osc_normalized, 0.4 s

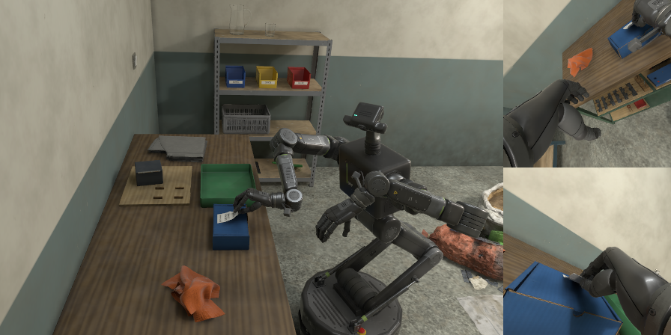R 668 0 106, 73 -24 -63, 55 -33 77, 0, tips 15 39 124, 21 49 125, 4 51 124, -12 46 121, -27 49 109. L 467 341 180, 3 -1 -100, -98 21 -3, 70, tips 15 -4 125, 21 -90 125, 4 -89 125, -13 -90 122, -28 -92 108. Base. Camera 1170 1220 967, -37 -81 -46, -92 39 4

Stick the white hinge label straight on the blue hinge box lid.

[-0.028, 0.005, -0.089, 0.043, 0.135, -0.001, 1.00, 0.000, 0.000, 0.000, 0.000, 0.000, 0.000, 0.000, 0.000, 0.000, 0.000, 0.000, 0.000, 0.000, 0.000, 0.000, 0.000, 0.000, 0.000, 0.000, 0.000, 0.000, -0.46, 0.000, 0.000, 0.000, 0.000, 0.000, 0.000, 0.000, 0.000, 0.000, 0.000, 0.000, 0.000, 0.000, 0.000, 0.000, 0.000, 0.000, 0.000]
